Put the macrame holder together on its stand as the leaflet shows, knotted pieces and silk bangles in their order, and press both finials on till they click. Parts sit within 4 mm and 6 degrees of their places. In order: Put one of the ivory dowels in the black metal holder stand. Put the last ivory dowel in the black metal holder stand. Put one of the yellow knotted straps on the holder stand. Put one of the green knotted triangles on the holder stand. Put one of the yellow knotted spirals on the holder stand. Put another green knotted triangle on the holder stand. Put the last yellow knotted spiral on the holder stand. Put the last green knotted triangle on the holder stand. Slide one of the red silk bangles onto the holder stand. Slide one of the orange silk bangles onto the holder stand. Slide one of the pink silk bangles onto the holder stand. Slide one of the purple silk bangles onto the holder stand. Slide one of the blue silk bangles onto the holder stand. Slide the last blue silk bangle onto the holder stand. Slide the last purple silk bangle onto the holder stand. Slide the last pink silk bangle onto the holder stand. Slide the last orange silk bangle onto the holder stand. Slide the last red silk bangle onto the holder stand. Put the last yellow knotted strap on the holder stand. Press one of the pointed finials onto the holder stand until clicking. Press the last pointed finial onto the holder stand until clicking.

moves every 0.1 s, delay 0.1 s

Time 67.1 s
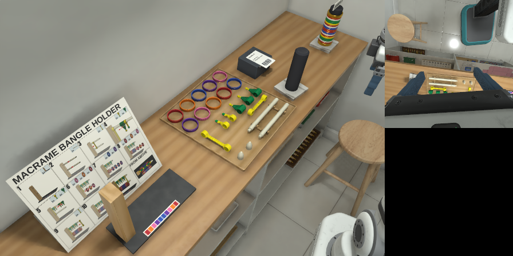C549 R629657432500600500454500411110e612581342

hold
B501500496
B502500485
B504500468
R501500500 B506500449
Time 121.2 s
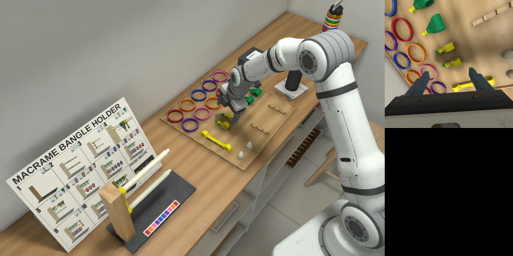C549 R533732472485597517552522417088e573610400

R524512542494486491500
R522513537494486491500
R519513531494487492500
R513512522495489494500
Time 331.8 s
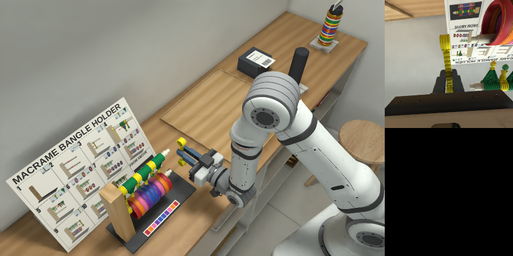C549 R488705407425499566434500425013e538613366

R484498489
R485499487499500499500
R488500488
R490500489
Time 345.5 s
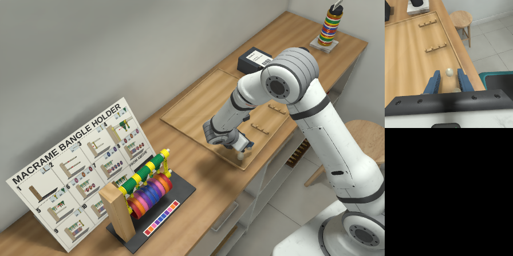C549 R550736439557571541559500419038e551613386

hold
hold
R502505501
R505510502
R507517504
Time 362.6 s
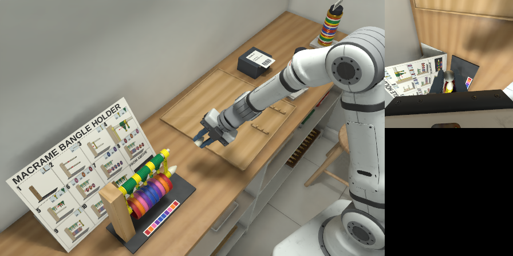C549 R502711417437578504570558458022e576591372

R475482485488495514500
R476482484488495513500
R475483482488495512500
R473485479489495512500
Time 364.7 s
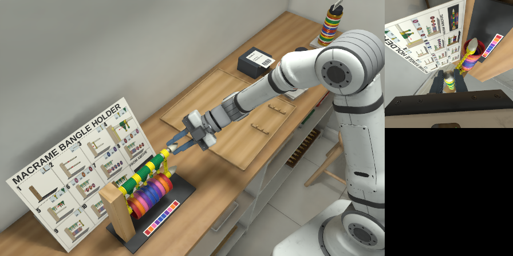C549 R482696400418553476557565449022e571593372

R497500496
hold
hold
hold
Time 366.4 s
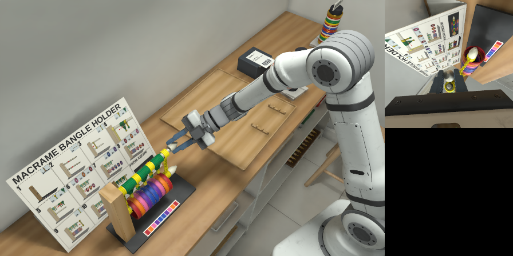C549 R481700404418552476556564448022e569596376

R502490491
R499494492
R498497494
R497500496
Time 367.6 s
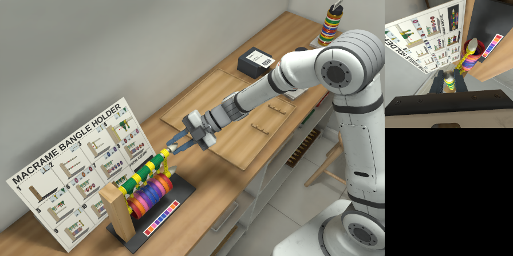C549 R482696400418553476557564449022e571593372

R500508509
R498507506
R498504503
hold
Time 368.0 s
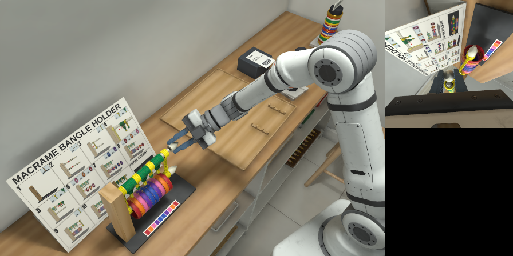C549 R481699404418553476557564449022e569596376

hold
R501496498
R502493496
R502491493
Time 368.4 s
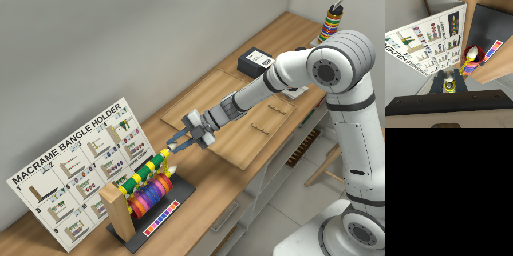C549 R481699404418552476557564449022e569596376

R501491492500499500500
R499494493
R497497495
R496499495
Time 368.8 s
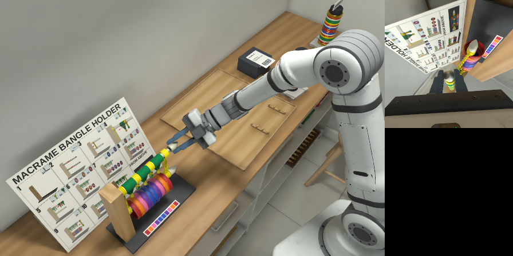C549 R482696401419553475557565449022e571593373

R497500496
R498500497
hold
hold
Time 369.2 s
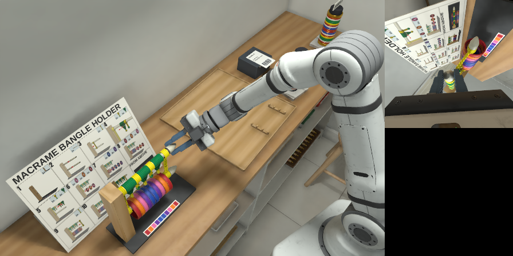C549 R480696399419552475557564449022e570593372

hold
R500500498500501500500
R499500495
R498500494
R498500495
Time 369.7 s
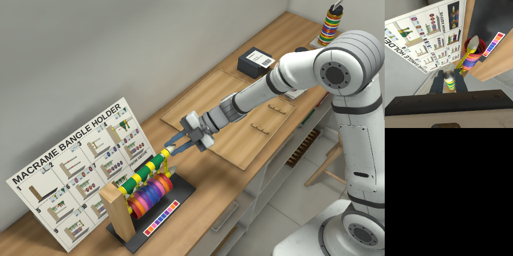C549 R480696398418553476557564449022e570593371

R498500497500500500500
R497500497
hold
hold
R499500498500500500500
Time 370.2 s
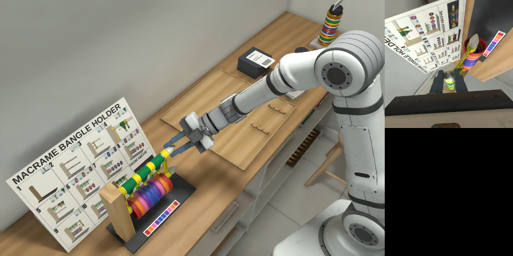C549 R480696398418553476557564449022e570593371

R499500498500500500514
R499500499
R499500499
hold
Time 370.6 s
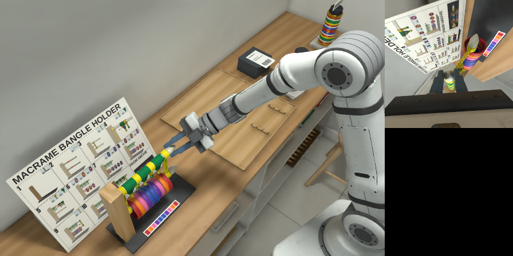C549 R480696398418553477557564449026e570593370

hold
hold
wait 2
R504497501
R509494502
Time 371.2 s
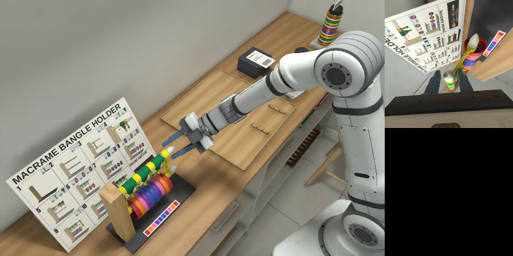C549 R480696397418553476557564449036e570593371

R518488503
R525482502500500500524
R531478500
R533476498
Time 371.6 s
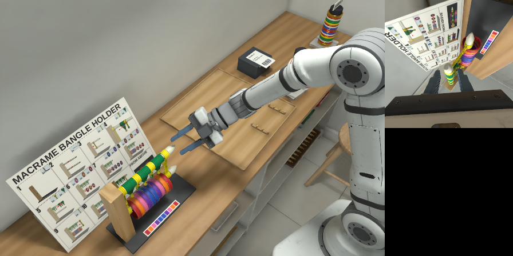C549 R488690398418553476557565449042e576590368

R531477495
R527480494
R519485494
R511490496
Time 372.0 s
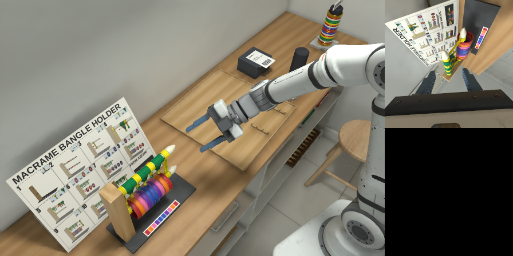C549 R500681396418553477556565449060e588584359

R505496498
hold
hold
hold
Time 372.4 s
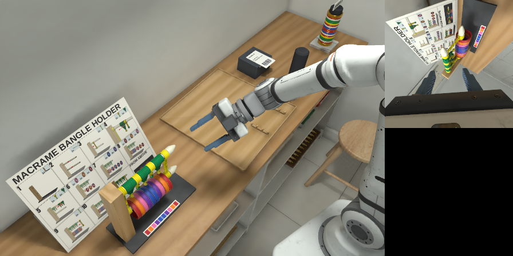C549 R502679395418553476557564449060e591583356

hold
hold
hold
hold
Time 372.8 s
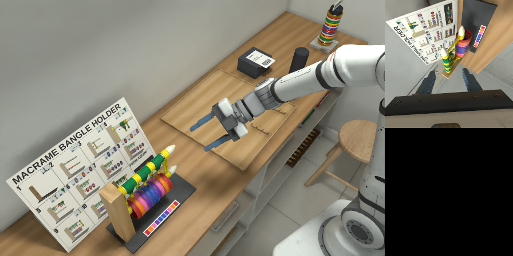C549 R502679395418553476557564449060e591583357

hold
hold
hold
hold
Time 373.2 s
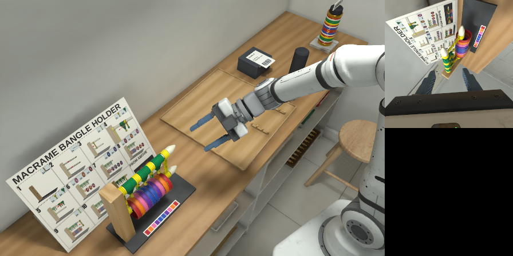C549 R502679395418553476557564449060e591583357

done
